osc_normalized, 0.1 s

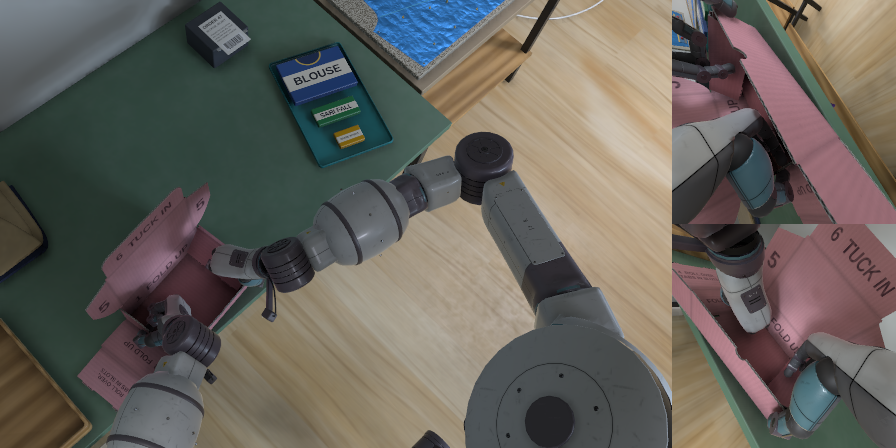R 695 4 61, 7 -15 -99, 90 43 -1, 43, tips 22 14 152, 22 102 155, 9 54 93. L 755 223 15, 49 58 -65, -45 81 38, 0, tips 22 -39 135, 29 -61 132, 9 -56 79. Base. Camera 312 320 1509, 20 -35 -91, -71 -70 11

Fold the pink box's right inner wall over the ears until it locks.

[0.003, -0.013, 0.004, -0.043, -0.016, -0.069, 0.32, 0.000, 0.000, 0.000, 0.001, -0.006, 0.001, 0.000, 0.000, 0.000, 0.000, 0.000, 0.000, 0.000, 0.000, 0.000, 1.00, 0.000, 0.000, 0.000, 0.000, 0.000, 0.000, 0.000, 0.000, 0.000, 0.000, 0.000, 0.000]
